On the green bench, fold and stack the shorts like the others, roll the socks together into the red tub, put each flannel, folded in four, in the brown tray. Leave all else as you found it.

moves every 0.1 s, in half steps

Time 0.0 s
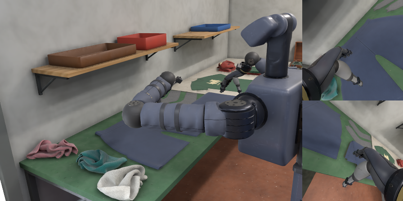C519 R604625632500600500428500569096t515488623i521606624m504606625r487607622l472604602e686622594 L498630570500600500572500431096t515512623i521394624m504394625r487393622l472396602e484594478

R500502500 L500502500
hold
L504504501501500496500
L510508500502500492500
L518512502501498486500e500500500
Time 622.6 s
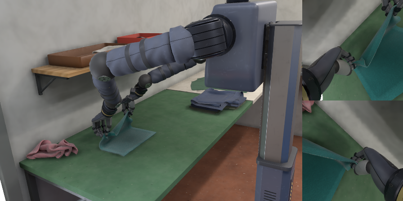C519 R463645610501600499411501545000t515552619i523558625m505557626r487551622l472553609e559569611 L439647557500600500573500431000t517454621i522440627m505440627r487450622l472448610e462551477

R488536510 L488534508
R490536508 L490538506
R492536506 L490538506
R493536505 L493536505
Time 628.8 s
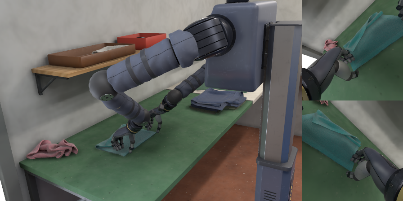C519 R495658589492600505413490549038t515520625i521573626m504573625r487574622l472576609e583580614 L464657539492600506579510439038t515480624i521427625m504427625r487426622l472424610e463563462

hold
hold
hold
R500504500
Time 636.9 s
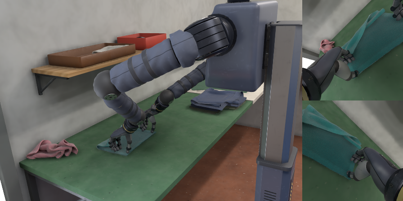C519 R487660595496600502413495550037t514521624i521573625m504573625r487574621l472576609e577580612 L460660545497600503580504440037t514479624i521427626m504427625r487427621l472425610e465564468

R500512500t501505500i500498500m500498500r500494500l500494500 Lt502495500i500503500r500506500l500506500
Rt502514497i500493499m500496499 L498510498t502489498i500506499m500503499
Rt503522495i500489498m500494499r500494500l500495500 Lt502482496i500509498m500505499r500505500l500506500
Rt502517496r500497500l500497500 L496510501t502486497i500507498r500503500
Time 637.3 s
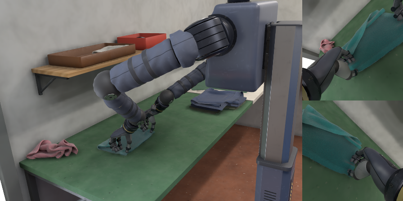C519 R487660594496600502413496550027t515528623i521569625m504570625r487568621l472570609e577580612 L461660544497600503580504440029t515474623i521431625m504429625r487432621l472430610e465564468

Rt501512497i500493499m500495499r500497500l500497500 Lt501486496i499508498m500505499r500503500l500503500
Rt500502500r500496500l500495500 L500508500t501493498r500503500l500503499
R502508500t500497501i500499500m500498500r500496500 Lt500499500i500502500m500502500r500503500l500503499
Rt499494502i500500501m500499501r500496500l500496500 L500508498t499505503i500499501m500501501r500503500l500503500
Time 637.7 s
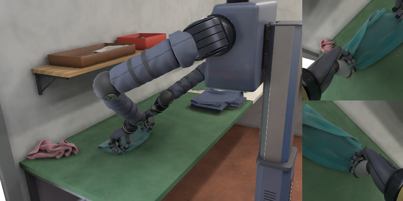C519 R487661595496600502413495550007t516541621i521562624m504565624r487564621l472565609e577580612 L460661545496600503580505440008t516460620i520439623m504434624r487436621l472434609e465564468

Rt499493502i500501501 L500510498t499507503i500498501m500500501
R502510500t499493502 Lt499507502i500498501r500502500l500502500
Rr500498500l501498500 Lt499505502m500500501r500502500l500502500
Rt500495502i500502501 L500512498t500505502
Lt500505502
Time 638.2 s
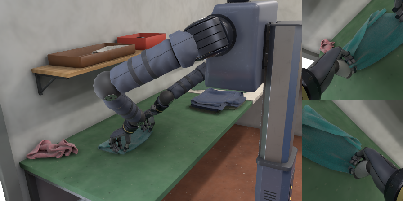C519 R487660595495600502413495550012t516536622i521562625m504564625r487560621l473562609e577580612 L460660545496600503580505440013t515464623i521438624m504435625r487439621l472437609e465564468

Rt500495502 Lr500501500
Rr500501500l500501500 Lt500506501i500498501r501500500
Rt500493502i500503501m500501501r500504500l499504500 L500514498t500507501i500497501m500499500r500497500l500497500
Rt499492502i500504501m500502501r500507500l500507500 Lt500508502i500496501m500498501r500494500l500494500
Rt499491502l500507500 Lt500508502r500493500l501494500
Rt499491501i500504500m500503500 Lt500509502i501495501m500497501
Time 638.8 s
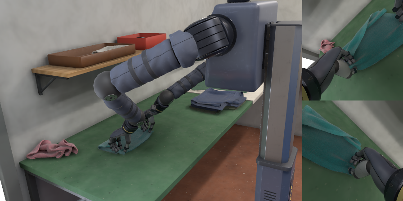C519 R487660595495600502413495550015t515534623i521564625m504565625r487565621l472566609e577580612 L460660545496600503580505440015t515466623i521437625m504435625r488436621l472434609e465564468

Rt500490501i500504500 Lt500510502r500498500l500498500
R502512500t500490502 Lt500511502i501496501m500497501
Rt500492502i500502500l500499500 Lt500509503m500498501l500501500
Rt500501500i500498499m500499500r500495500l500494500 L501514496t500501501i500501500m500500501r500506500l500506500
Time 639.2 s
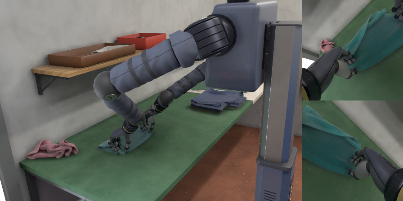C519 R487660595496600502413495550023t515529624i521567625m504567625r487567621l473569609e577580612 L460660545496600503580505440020t515469623i521433625m504434625r488433622l472431609e465564468

R502512500t501513497i500491498m500496499 Lt501492498i499506498m500503499
Rt503523492i499486496m501493498l500496500 L501514496t502484495i499511497m500505498
Rt503525491i499487496m501493498 Lt502486496i499509498r500503500l500502500
R500510502t503524488i499486495m500492497r500498500l500498500 Lt502481492i500510497m500506498
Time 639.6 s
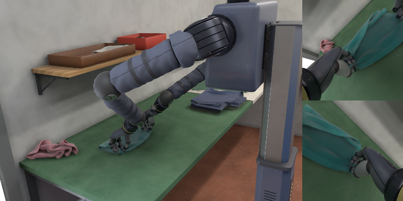C519 R487661595496600502413495550002t516543620i520559623m504561623r487562621l473564609e577580612 L460661545496600503579505440004t516458621i521441623m504437623r488439621l472437609e465564468

Rt502519491i500488496m500495499r500498500 Lt502483493i500510497m500506499l500502500
R502510502t502516493i500489497r500497500l500497500 Lt501486494i500509497r500502500
Rt502511496i500491498m500498500r500497500l500497500 Lt501490496i500507498m500503500l500502500
Rt501506498i500493499m500499500r500497500l500497500 L500512498t500494498i500506499r500503500l500503500
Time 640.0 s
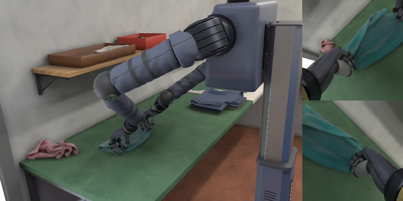C519 R487661595495600502413495550001t516543621i521559624m504559623r487559621l472561609e577580612 L460661545496600503579505440001t517456621i521441624m504440624r488441622l472439609e465564468

R502512502t500503500i500495500m500500501 Lt499499500i500504500m500501501
Rt500500501i500497500r500498500l500498500 L500514498t499501501i500502500
Rt500499501i500498500 L500514498t499502501r500501500l500501500
Rt500498501 Lt499502501r500501500l500501500
R500512502t499494502i500501500m500502501r500503500l500503500 L500514498t499503501i500501500
Rt499497501i501500500r500499500l500499500 L500512498t500496499i499504499m500502500
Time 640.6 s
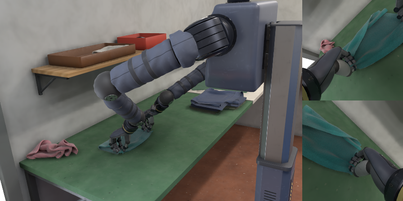C519 R487660595495600502413495550003t516540623i521558625m504559624r487557621l472558609e577580612 L460661545496600503580505440003t517459622i521441624m504441624r488444622l472442609e465564468

Rt500504499i500497499m500499500 Lt501487495i499508498m501504499
Rt501510496i500494498m500498499 L500514498t501483492i499510496m501505498
Rt501512496i499493498m500497499 Lt501484493r500501500l500501500
Rt502522490i499487495m500494498 Lt503475487i499516494m500508497
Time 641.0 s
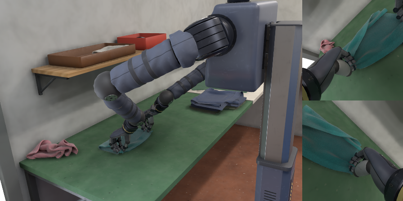C519 R486660595495600502413495550001t516542622i521558625m504558624r487555621l472557609e577580612 L460661545496600503579505440000t516457622i520442624m504442624r488444622l472443609e465564468

Rt504528485i499483493m500493497 L498512498t503472485i499518493m500509497
R502512502t505533480i499479491m500491496 Lt504468481i500520491m500510496
Rt505534479i499478490r500499500l500499500 Lt505467479i500522490m501511495r500501500l500501500
Rt505534479i498477490m501491496 Lt505466479i498523490m501511495r500502500l500502500
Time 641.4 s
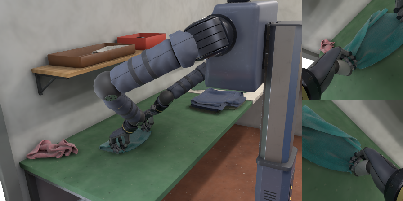C519 R486660595495600503413495550000t517545621i524558625m504555623r487555621l472557609e577580612 L459660545496600503580505440000t519455621i526443624m504445623r488445622l472443609e465564468

R500512500r500498500 Li493521491m501509496
Rt504534479m501492497l500499500 Lr500502500
Rt504534478i496476489l500498500 Lt504467479i496524489m501510496l500501500
Rm500491496r500499500
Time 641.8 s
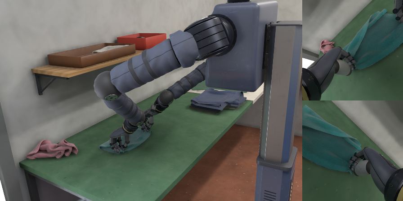C519 R486660595495600502413495550000t517545622i523558625m505555623r487553621l472555609e577580612 L460660545496600503579505439000t517454621i521442625m504445623r488447622l472445609e465564468

Lr500501500l500501500
Rt505535478i497475489r500499500
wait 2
R499504504499500496500m501491496r500499500l500499500 L498504500
R497488505499498496500t505535477 L493490503497502497500
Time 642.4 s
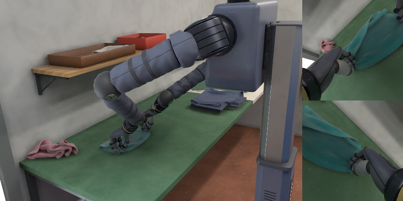C519 R486660595496600502413496549000t516545622i522558626m504554623r487552621l472554609e577580612 L460660545496600503579505440000t518454621i523442625m504445624r488448622l472446609e465564468

R492474508499498496500 L490476506495502495500t504467479i497525489
R492462506497498495500i498474488 L490462508495502495500m501510495r500501500l500501500
R495458503497498495500 L492458506497502495500m501511495
R498458502499498496500i498474488 L493456505497502497500t504466478i498526488e484454500
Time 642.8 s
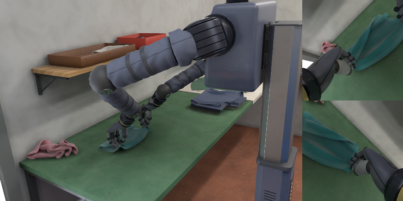C519 R485653596499600500412499548000t516545622i521558626m504554623r487551621l472553609e576576615 L458653546500600500579500438000t517454621i522442626m505445624r488449622l472447609e462558467

R498456502499498496500 L493454505e484450498
R498452502 L493452505e486454497
R500448500t505536477 L493450505
R500444498500498500500 L493446503500502498500
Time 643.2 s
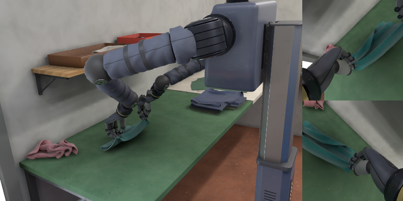C519 R485642596501600500412501547000t516545622i521558626m504554624r487551621l472553609e576571618 L456642547500600499578500438000t517454622i521442626m505446624r488449622l472447609e460550467

R500442498e501464521 L496442501
R500442500 L495440503
R502442500 L495440503e491448494
R500440500500498500500 L498442502498502500500
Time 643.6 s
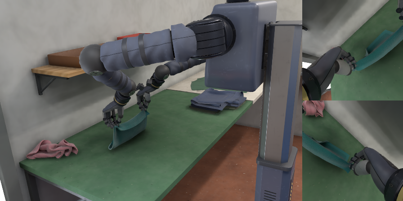C519 R485629596501600500412501547000t516545622i521558626m504554624r487551621l472553609e577565622 L455629548501600500578499437000t517454622i521442626m505446624r488449622l472447609e458541464

R502440500 L498442500
R502442498 L500442500
R503446497 L500444498
R503448497 L500448498e496458489
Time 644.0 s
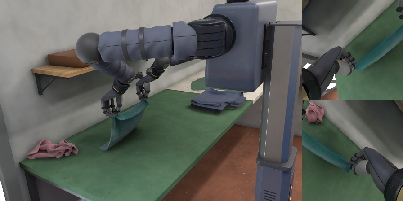C519 R485616596500600500411500546000t516545622i521558626m504554624r487551621l472553609e578560624 L455616548501600499577499437000t517454622i521442626m505446624r488449622l472447609e457533462

R505452497e499482506 L502450498e498458489
R505452497e497470512 L502454498e498462491
R507458495 L503458497e501466488
R505458497 L502458498e501466488
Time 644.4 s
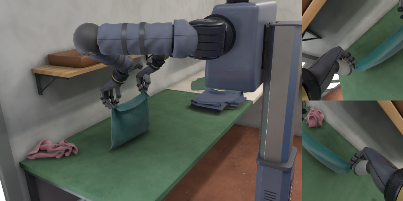C519 R487605595500600500411500546000t516545622i521558626m504554624r487551621l472553609e578554626 L455606547501600499577499436000t517454622i521442626m505446624r488449622l472447609e456526459

R505462497 L505462497e502472492
R505464497 L505464497e502472490
R505474497 L503474497e502476490
hold
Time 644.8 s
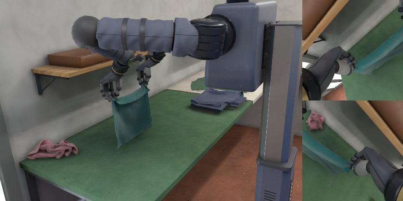C519 R488598594501600500411500546000t516545622i521558626m504554624r487551621l472553609e578551627 L456598547501600499577499436000t517454622i521442626m505446624r488449622l472447609e457521458

L500500500
hold
hold
hold
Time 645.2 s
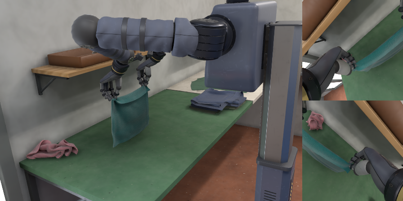C519 R488597594501600500411501546000t516545622i521558626m504554624r487551621l472553609e578551627 L456597547501600499577499436000t517454622i521442626m505446624r488449622l472447609e457521458

hold
hold
hold
hold
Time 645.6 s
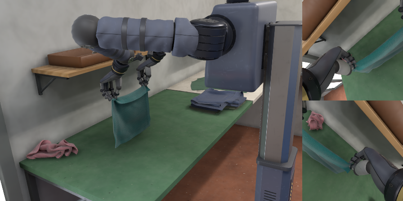C519 R488597594501600500411501546000t516546622i521558626m504554624r487551621l472553609e578551627 L456597547501600499577499436000t517454622i521442626m505446624r488449622l472447609e457521458

hold
hold
hold
hold
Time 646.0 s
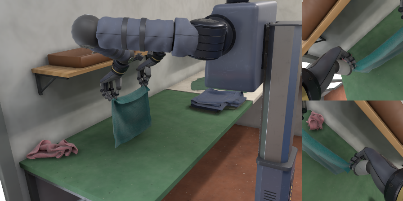C519 R488597594501600500411501546000t516546622i521558626m504554624r487551621l472553609e578551627 L456597547501600499577498436000t517454622i521442626m505446624r488449622l472447609e457521458

hold
hold
hold
hold
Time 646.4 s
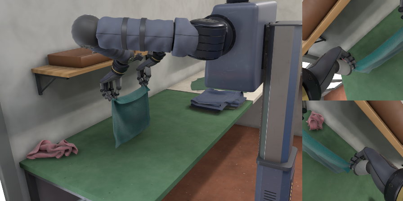C519 R488597594501600500411501546000t516546622i521558626m504554624r487551621l472553609e578551627 L456597547501600499577498436000t517454622i521442626m505446624r488449622l472447609e457521458

hold
hold
hold
hold
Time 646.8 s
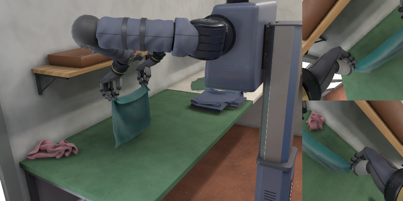C519 R488597594501600500411501546000t516546622i521558626m504554624r487551621l472553609e578551627 L456597547501600499577499436000t517454622i521442626m505446624r488449622l472447609e457521458

R505514495 L507514495502500500500
R512526490 L514526493
R517532487 L519532490502500502500
R518530485 L519530490
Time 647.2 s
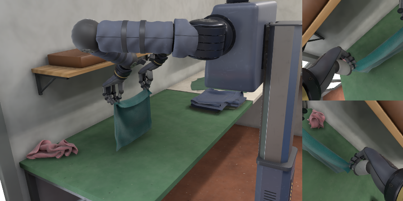C519 R490602592501600500411501546000t516546622i521558626m504554624r487551621l472553609e579553627 L459602545500600500577500437000t517454622i521442626m505446624r488449622l472447609e456524457

R522530484 L521530486
R524530485 L524530485
R526530483 L527530481
R529530480 L529530480e498510491
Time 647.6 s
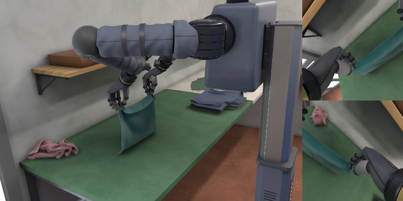C519 R495608589501600500411501546000t516546622i521558626m504554624r487551621l472553609e582556626 L464608542500600500577500437000t517454622i521442626m505446624r488449622l472447609e456528457

R533532479 L531532478e499512496
R534534477 L534534477e498512498
R536536475 L536536475
R534534477 L536536477
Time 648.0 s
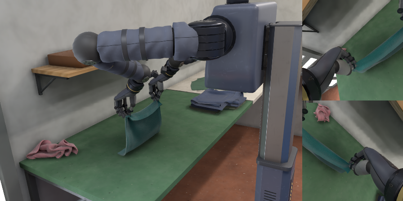C519 R503615584501600500411500546000t516546622i521558626m504554624r487551621l472553609e585560626 L472615537500600500577500436000t517454622i521442626m505446624r488449622l472447609e456532456

R536538477e517510496 L534538477
R536540477e517510496 L534540477
R533540479e517512496 L534540477
R534542477e515516495 L534540477
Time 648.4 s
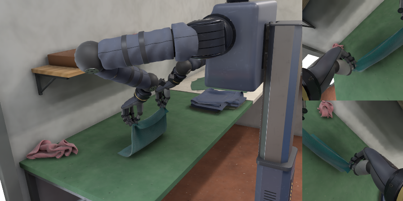C519 R510623579501600500411501546000t516546622i521558626m504554624r487551621l472553609e589564625 L479623532500600500577500437000t517454622i521442626m505446624r488449622l472447609e457539457

R532538476 L533538479
R531536478 L533538479
R529534480 L531536480
R529534482 L529534482
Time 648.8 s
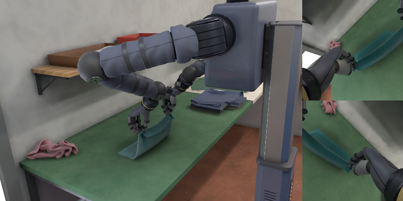C519 R517630575501600500411501546000t516546622i521558626m504554624r487551621l472553609e592568623 L486630528500600500577500437000t517454622i521442626m505446624r488449622l472447609e458546457

R527532481 L527532481
R526530483 L527530481e504518501
R524530483 L524528485e503516503
R524528485 L522526484
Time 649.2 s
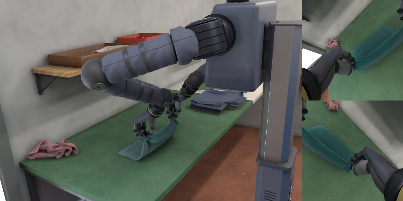C519 R522636571501600500411501546000t516546622i521558626m504554624r487551621l472553609e595572621 L491636524500600500577500437000t517454622i521442626m505446624r488449622l472447609e459552457

R522526484 L522526484e507528487
R521524486 L521524486e511534480
R512516490 L512516490e508522483
hold
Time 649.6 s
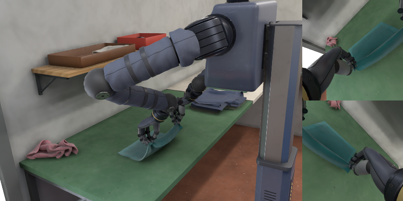C519 R526640569501600500411500546000t516546622i521558626m504554624r487551621l472553609e597574619 L495640521500600500577500437000t517454622i521442626m505446624r488449622l472447609e461559455

hold
R500502502 L500502502
hold
hold
hold
